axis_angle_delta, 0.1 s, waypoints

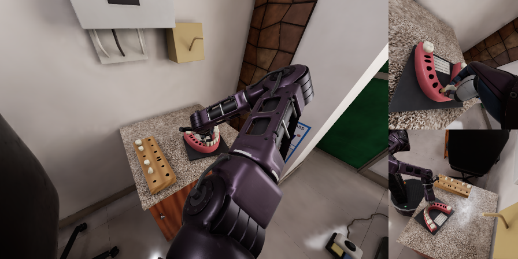R 205 -540 97, -11 -3 -99, 13 -99 2, 3, tips 13 28 104, 13 51 105, 5 38 52, -9 36 47, -18 35 43. Base. Head -69 39. Camera 81 -83 542, 28 -72 -63, -93 -37 0

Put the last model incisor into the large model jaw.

position: 0.1 0.0 -1.9; rotation: -0.20 -0.98 0.05 0.1; gripper: 0.0; thumb: 0.1 1.3 -0.4; index: 0.2 -1.2 -0.4; middle: 0.0 0.0 0.0; ring: 0.0 0.0 0.0; little: 0.1 -0.1 0.0
base: 0.0 0.1 0.1
head: 0.2 0.0
